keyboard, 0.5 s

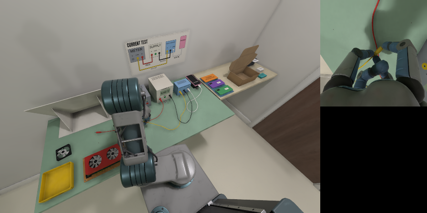R -104 690 415, 9 100 -2, 31 -1 95, 2, tips 0 -12 158, 45 0 158, 0 9 156, 24 0 99. Base. Head -28 51. Camera 737, 0 78 62, 100 0 0

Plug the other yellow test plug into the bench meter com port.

> r5 x2 thumb 0 5 -2 middle 0 -2 -2
